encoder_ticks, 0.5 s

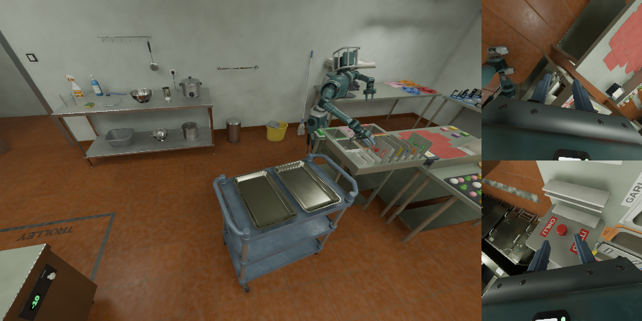R joints 93 84 -108 74 -46 30 78, 550 -571 1044, 79 18 -59, -59 50 -64, 47. L joints 58 85 -51 138 79 -80 -48, 367 297 1074, 36 -7 -93, 91 -18 37, 42. Torso joints 469. Base. Camera 489 -2187 1882, -46 61 -64, 79 62 3
3103,2999,819,2887,1528,2387,2936,47,2708,3012,1463,3619,2945,1138,1501,42,469,0,0,2048

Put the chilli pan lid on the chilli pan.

2995,2869,857,2739,1685,2365,2802,44,2708,3014,1463,3620,2946,1139,1501,42,469,0,0,2048
